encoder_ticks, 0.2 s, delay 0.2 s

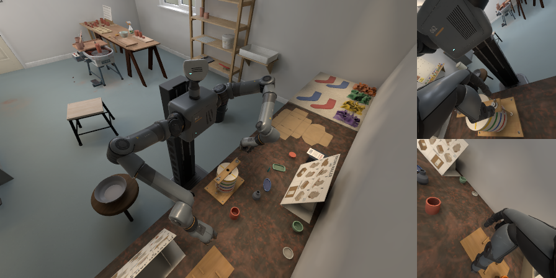R joints 33 109 -55 115 99 -27 2, 519 -441 960, -1 1 -100, 96 29 0, 55, tips 17 -4 125, 28 93 125, 6 44 75, -13 40 66. L joints 101 59 -90 110 143 -81 -100, 411 72 1035, 1 -1 -100, 95 32 0, 11, tips 17 -27 123, 25 -66 125, 6 -44 75, -13 -40 66. Torso joints 674. Base. Camera 659 -635 1859, -42 55 -72, 77 64 4
2428,3283,1424,3353,3175,1742,2067,55,17,-4,125,28,93,125,6,44,75,-13,40,66,3193,2719,1019,3304,3679,1124,909,11,17,-27,123,25,-66,125,6,-44,75,-13,-40,66,674,0,0,2048

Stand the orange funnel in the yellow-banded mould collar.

2403,3191,1421,3298,2709,1640,2719,47,17,2,124,28,87,125,6,44,75,-13,40,66,3225,2887,979,3339,3711,1246,1110,11,17,-27,123,25,-66,125,6,-44,74,-13,-40,66,673,0,0,2048
